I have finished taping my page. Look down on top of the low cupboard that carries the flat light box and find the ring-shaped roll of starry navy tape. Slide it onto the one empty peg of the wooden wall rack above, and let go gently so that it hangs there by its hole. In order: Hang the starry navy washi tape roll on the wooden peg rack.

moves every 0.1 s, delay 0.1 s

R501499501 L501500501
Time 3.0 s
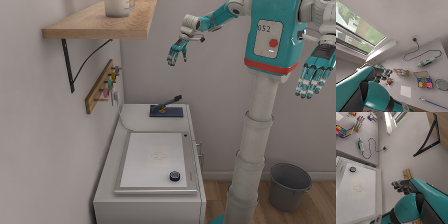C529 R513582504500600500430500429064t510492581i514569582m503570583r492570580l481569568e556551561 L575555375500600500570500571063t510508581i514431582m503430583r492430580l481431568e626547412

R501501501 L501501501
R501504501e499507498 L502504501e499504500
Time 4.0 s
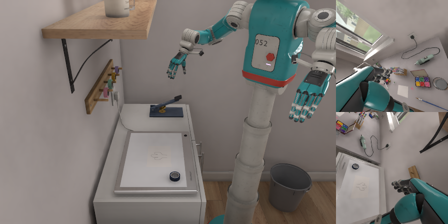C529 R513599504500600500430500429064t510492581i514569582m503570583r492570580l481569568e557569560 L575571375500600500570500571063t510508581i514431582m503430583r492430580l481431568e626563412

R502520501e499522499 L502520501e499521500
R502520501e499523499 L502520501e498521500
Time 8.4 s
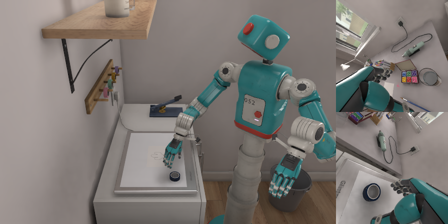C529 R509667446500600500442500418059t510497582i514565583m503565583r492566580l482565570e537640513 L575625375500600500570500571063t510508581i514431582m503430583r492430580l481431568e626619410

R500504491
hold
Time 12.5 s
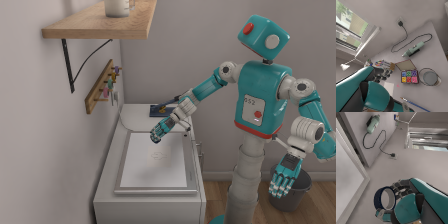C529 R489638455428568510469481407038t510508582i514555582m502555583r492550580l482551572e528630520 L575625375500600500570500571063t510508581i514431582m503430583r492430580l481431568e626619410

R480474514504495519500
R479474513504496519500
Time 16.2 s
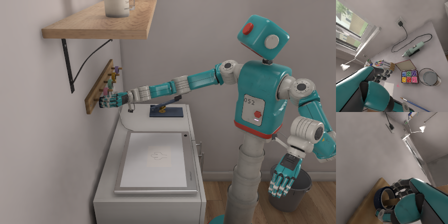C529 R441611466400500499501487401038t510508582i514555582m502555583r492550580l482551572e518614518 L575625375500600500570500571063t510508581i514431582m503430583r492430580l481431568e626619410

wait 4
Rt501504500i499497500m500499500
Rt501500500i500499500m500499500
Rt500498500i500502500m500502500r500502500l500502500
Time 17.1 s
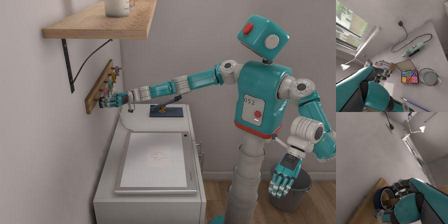C529 R441611467400500499501487401041t511506582i514557582m502556583r492551580l481552572e518614518 L575625375500600500570500571063t510508581i514431582m503430583r492430580l481431568e626619410

Ri500502500m500502500r500507500l500506500
R506499501t500491500i500508500m500508500r500514500l500512497
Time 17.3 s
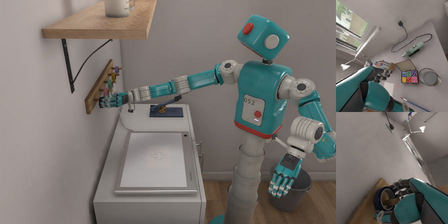C529 R441611467400500499501487401046t510504582i514559582m502560583r492554580l481556572e518614518 L575625375500600500570500571063t510508581i514431582m503430583r492430580l481431568e626619410

R513499501m500507500r500512500
R525499502
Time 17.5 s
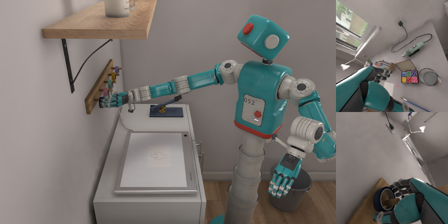C529 R442611466400500499501487401055t510499583i514564583m502563583r492563581l481563570e519615520 L575625375500600500570500571063t510508581i514431582m503430583r492430580l481431568e626619410

R539499504
R548499507
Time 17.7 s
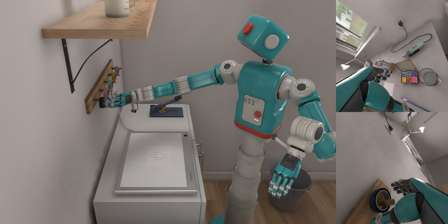C529 R446611467400500499501487401061t510496582i514567582m502566583r492567581l481566569e520616522 L575625375500600500570500571063t510508581i514431582m503430583r492430580l481431568e626619410

R551499509
R544499509
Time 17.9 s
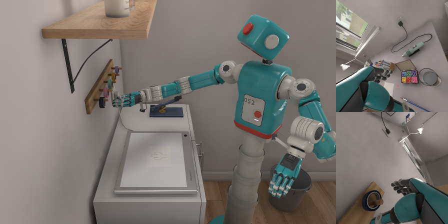C529 R456611468400500499501487401062t510495582i514567582m502567583r492567581l481566569e522618529 L575625375500600500570500571063t510508581i514431582m503430583r492430580l481431568e626619410

R531499507e506497517
R517499504
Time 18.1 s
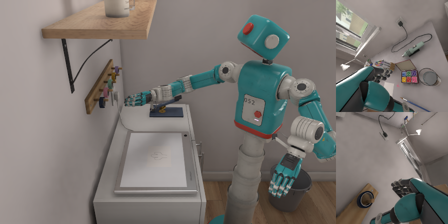C529 R467610470400500499501487401062t510495582i514567582m502567583r492567581l481567569e526618536 L575625375500600500570500571063t510508581i514431582m503430583r492430580l481431568e626619410

R507500502
hold
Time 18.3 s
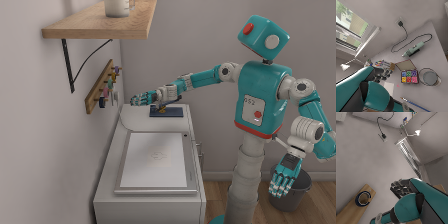C529 R469610470400500499501487401062t510495582i514567582m502567583r492567581l481567569e526618537 L575625375500600500570500571063t510508581i514431582m503430583r492430580l481431568e626619410

hold
hold
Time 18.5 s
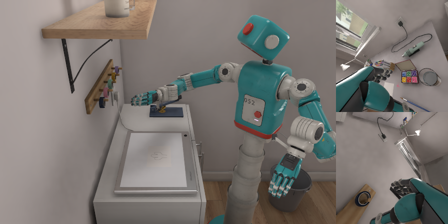C529 R469610470400500499501487401062t510495582i514567582m502567583r492567581l481567569e526618537 L575625375500600500570500571063t510508581i514431582m503430583r492430580l481431568e626619410

hold
hold
R501500502
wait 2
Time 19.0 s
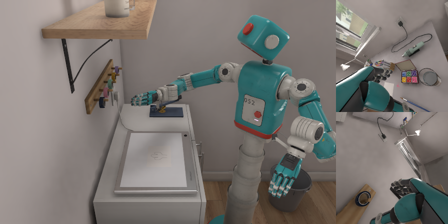C529 R469611471400500499501487401062t510495582i514567582m502567583r492567581l481567569e526618538 L575625375500600500570500571063t510508581i514431582m503430583r492430580l481431568e626619410

hold
hold
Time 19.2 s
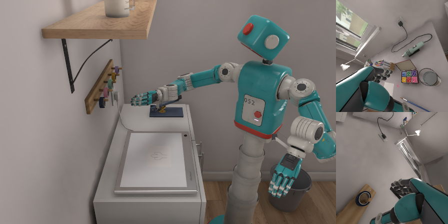C529 R469611471400500499501487401062t510495582i514567582m502567583r492567581l481567569e526618538 L575625375500600500570500571063t510508581i514431582m503430583r492430580l481431568e626619410

hold
hold
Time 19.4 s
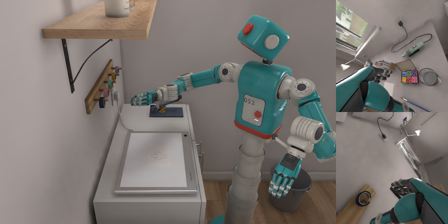C529 R469611471400500499501487401062t510495582i514567582m502567583r492567581l481567569e526618538 L575625375500600500570500571063t510508581i514431582m503430583r492430580l481431568e626619410

hold
hold
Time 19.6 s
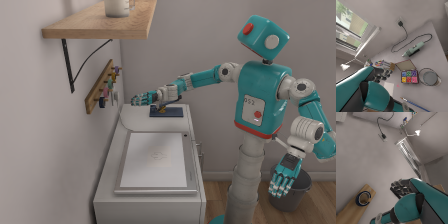C529 R469611471400500499501487401062t510495582i514567582m502567583r492567581l481567569e526618538 L575625375500600500570500571063t510508581i514431582m503430583r492430580l481431568e626619410

hold
hold
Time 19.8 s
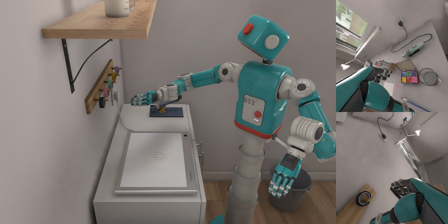C529 R469611471400500499501487401062t510495582i514567582m502567583r492567581l481567569e526618538 L575625375500600500570500571063t510508581i514431582m503430583r492430580l481431568e626619410

done
